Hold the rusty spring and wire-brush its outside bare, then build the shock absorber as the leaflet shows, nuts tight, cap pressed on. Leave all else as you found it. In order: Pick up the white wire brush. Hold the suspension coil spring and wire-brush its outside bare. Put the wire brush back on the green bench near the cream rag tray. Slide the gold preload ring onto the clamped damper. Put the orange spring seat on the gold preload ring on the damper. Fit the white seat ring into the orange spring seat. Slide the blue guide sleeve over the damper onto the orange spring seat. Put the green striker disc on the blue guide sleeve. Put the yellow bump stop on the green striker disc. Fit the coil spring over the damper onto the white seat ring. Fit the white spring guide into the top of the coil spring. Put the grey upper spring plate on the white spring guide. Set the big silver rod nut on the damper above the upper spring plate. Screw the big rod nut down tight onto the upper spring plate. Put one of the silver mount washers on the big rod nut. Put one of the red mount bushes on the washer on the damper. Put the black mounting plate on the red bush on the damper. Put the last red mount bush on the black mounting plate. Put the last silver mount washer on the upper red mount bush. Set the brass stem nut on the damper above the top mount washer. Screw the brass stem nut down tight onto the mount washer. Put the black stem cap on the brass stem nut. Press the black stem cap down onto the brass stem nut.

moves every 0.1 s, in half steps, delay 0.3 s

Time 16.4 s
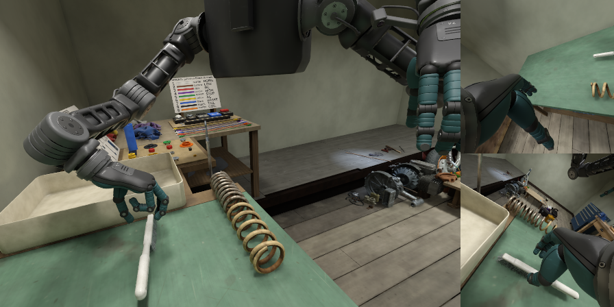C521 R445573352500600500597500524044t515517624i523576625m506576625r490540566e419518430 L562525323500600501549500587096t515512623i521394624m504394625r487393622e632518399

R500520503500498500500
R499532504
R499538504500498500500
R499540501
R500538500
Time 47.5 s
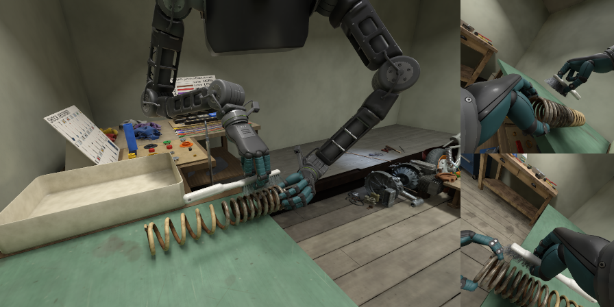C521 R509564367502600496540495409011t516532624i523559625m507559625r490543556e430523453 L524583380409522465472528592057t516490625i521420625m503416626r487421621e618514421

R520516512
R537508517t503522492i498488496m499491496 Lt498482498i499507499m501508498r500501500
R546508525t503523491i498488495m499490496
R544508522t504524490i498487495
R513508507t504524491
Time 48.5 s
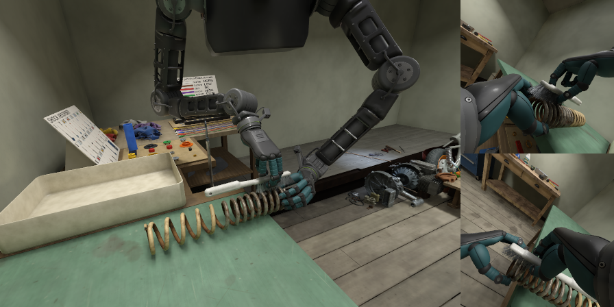C521 R515570375502600496540495409011t516532624i524559625m506559624r490543556e432523458 L524582380409522465472528592057t515490624i521420625m504415625r487420621e618514421

R397510458t502523491i498488495m499491496e421458471
R396508456
R397510458t502522492i498488496
R397508458501502501500
R397508458 Lt501482498
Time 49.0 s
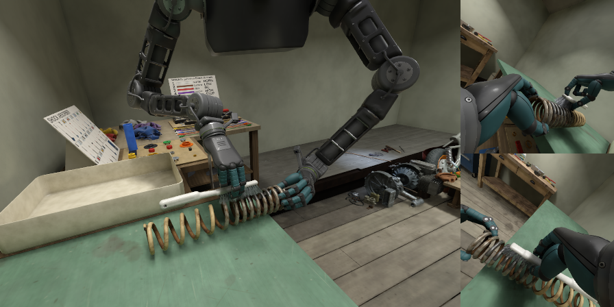C521 R492570365502600496540495409011t516533624i524559625m506559624r490543556e416515453 L524582380409522465472528592057t515490624i521420625m504415625r487420621e618514421

R397508458
R397508458
R401508459t501521493m499492497
R421508468
R446506480t501520493i498489496
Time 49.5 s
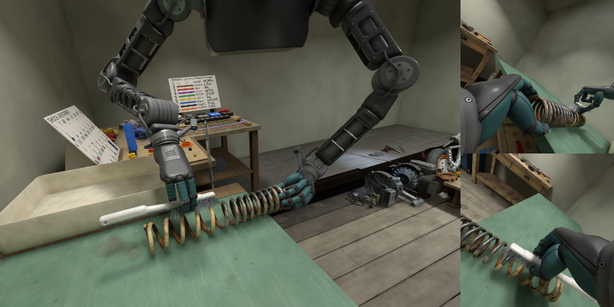C521 R463570352502600496540495408011t516532624i524559625m507559624r490543556e396498445 L524583380409522465472528592057t515489624i521420625m504415625r487420621e618514421

R486508497m500493497
R520508512t501519493i498490496
R539508520
R539508520t503519493
R511506509t504522492
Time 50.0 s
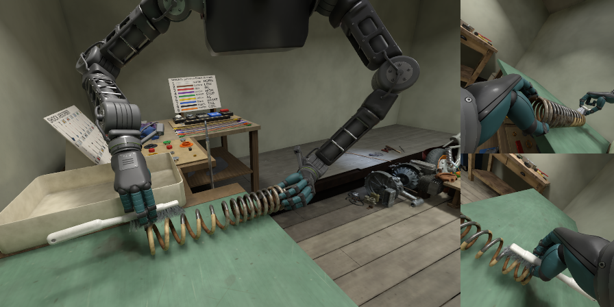C521 R450570347502600496540495408011t515532624i524558625m506559624r490543556e392492442 L524583380409522465472528592056t516489624i521420625m504416625r487420621e618514421

R479506493t504525491i498490496m499492497
R459506484i498489496m499491497
R459506484t503525490
R489506497
R520508512t503523491
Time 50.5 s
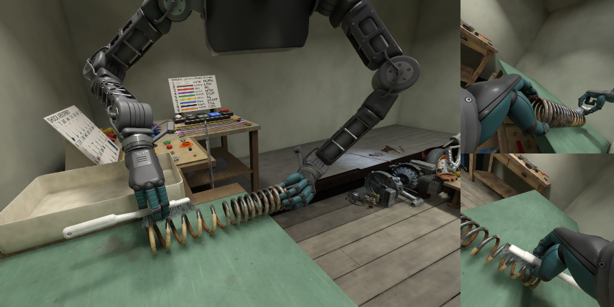C521 R453570348502600496540495408011t515532624i524558625m507559624r490543556e392492442 L525583381409522465472528592056t516489624i521420625m504416625r487420621e618514421

R539508520t503522492
R539508520i497489496m499491497
R511508509t503521493m499492497
R479508493t503520493i498490496 Lt499483498i500507500
R459506484
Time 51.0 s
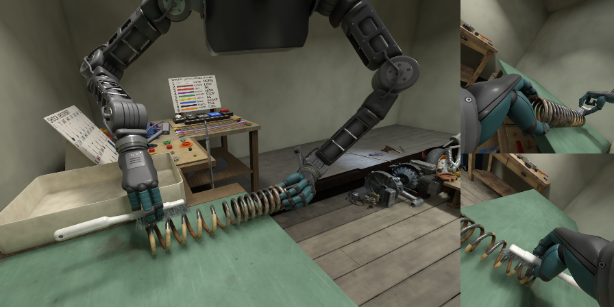C521 R454570349502600496540495408011t515532624i524558625m507559625r490543556e394495443 L525583380409522465471528592056t516489624i521420625m504416625r487420621e618514421

R459506484t503520493m500493497
R489508497t502521492
R525508514t503522492
R565508532
R589508542t503523491i498489496m499491497
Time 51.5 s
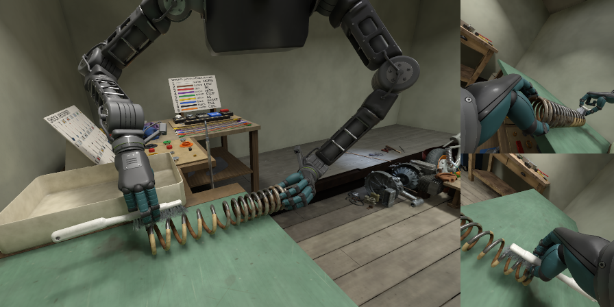C521 R449570346502600496540495408011t516532624i524558625m507559625r490543556e391491441 L525583380409522465471528592056t516489624i521421625m504416625r487420621e618514421

R598508546t503524491
R601508546
R601508546
R601508546t504523492
R600508548
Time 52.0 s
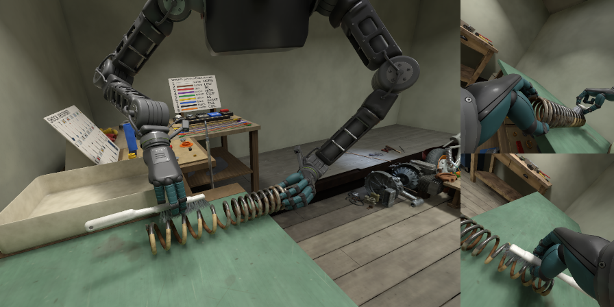C521 R468570355501600495540495408011t515532624i524558625m507559625r490543556e402505448 L525583380409522465471528592056t516489624i521421625m504416625r487420621e618514421

R600508548
R600508548t504522492m499492497
R603508548
R601508546t504521493i498490497e573532518
R596508546
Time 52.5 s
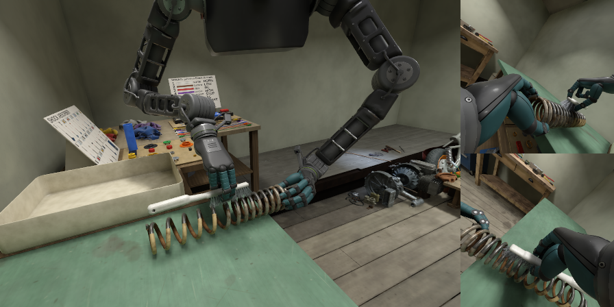C521 R494570366501600496540495408011t515532624i524558625m507559625r490543556e421518455 L525583380409522465471528592056t515489624i521421625m504416625r487420621e618514421

R576508538
R551508526
R508508506t504519493m500493497
R473508490i498490496
R454508481t503518494
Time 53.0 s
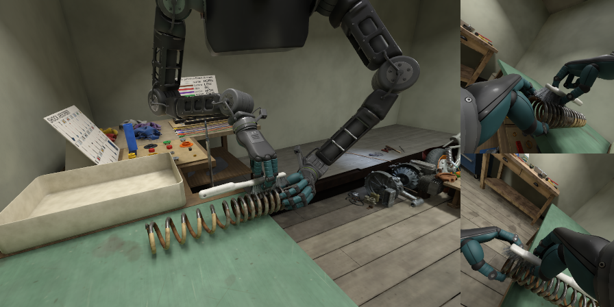C521 R517570376502600496539495408011t515532624i523559625m506559625r490543556e437524459 L525583380409522465471528592056t515489624i521421625m504416625r487420621e618514421

R451506481
R466496485t501521492i498487495m499492497
R482482487t501522492
R493468470
R493464453m499491496
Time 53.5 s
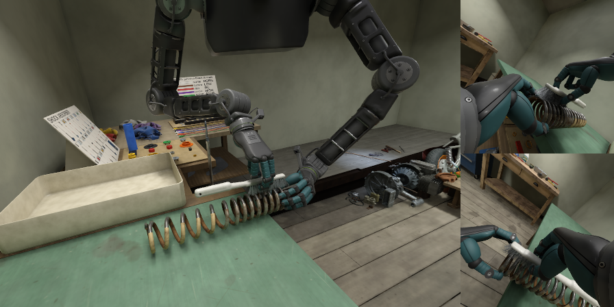C521 R511569374502600496540496408011t517533624i523560625m507559625r490543556e432522458 L524582380409522465472528592056t515489624i522421625m504416625r487420621e618514421

R496472453t502521492
R499484465
R502494482t502520493i499488496m500492497
hold
R500500500
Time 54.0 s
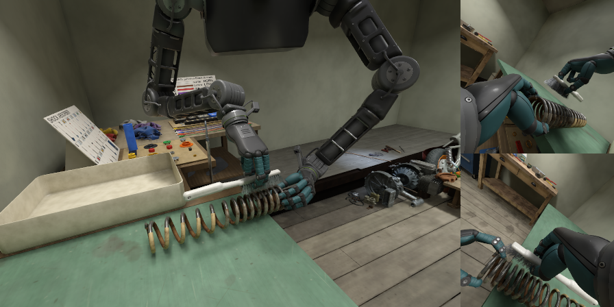C521 R508563365502600496540496408011t516533624i523560625m506559625r490543556e431524451 L524583380409522465472528592056t515489624i522421625m504416625r487420621e618514421

Rt501518494i498489496
R501500499t501516495i498490497m500493497 L501500501503500500500
R504500493t501515495i498491497 L501500499506500503500
R507498485500502500500t501514495i498492497m500494497 L503500494511500506500
R509498480t501514496 L506500492521500507500
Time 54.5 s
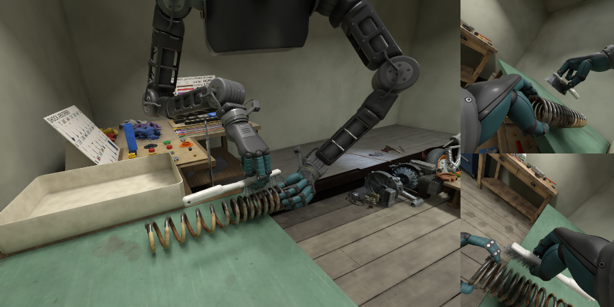C521 R508562363502600496540496408011t516533624i524559625m506560626r490543556e432524449 L524583381409522465472528592056t515489624i522421625m504416625r487420621e618513421

R507500482500504500500t501513496i498493497m499495497 L506500489531500512500
R504500490t502516495i498492497m499494497 L506502486537500515500
Rt502518494i498491497m499493497 L507502485539500517500e520478483
Rt502520492i498490496m499492496 L506500486539500517500
R500500500t502521492i499489496 L504500487534500515500
